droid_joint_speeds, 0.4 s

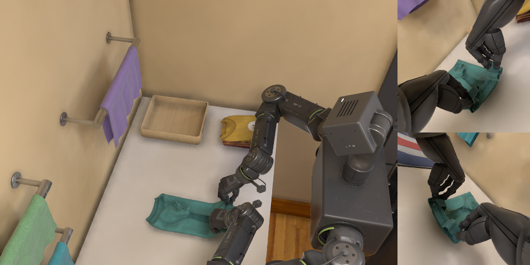R joints 60 52 -84 142 30 -77 74, 375 -87 879, -3 8 -100, 95 32 0, 1, tips 13 31 105, 18 44 106, 1 44 106, -11 38 102, -23 40 91. L joints 86 32 -109 134 34 -72 96, 383 7 878, -3 -8 -100, -93 36 0, 0, tips 14 -31 104, 18 -43 106, 7 -43 105, -11 -38 102, -23 -40 92. Torso joints 695. Base. Camera 322 707 2121, 13 -65 -75, -98 -19 0

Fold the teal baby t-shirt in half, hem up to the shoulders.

[0.49, -0.06, -0.10, -0.28, 0.54, 0.13, -0.12, 1.00, 0.000, 0.000, 0.000, 0.000, 0.000, 0.000, 0.000, 0.000, 0.000, 0.000, 0.000, 0.000, 0.000, 0.000, 0.000, 0.21, 0.00, 0.13, -0.29, 0.51, 0.20, -0.34, 1.00, 0.000, 0.000, 0.000, 0.000, 0.000, 0.000, 0.000, 0.000, 0.000, 0.000, 0.000, 0.000, 0.000, 0.000, 0.000, -0.002, 0.000, 0.000, 0.000]
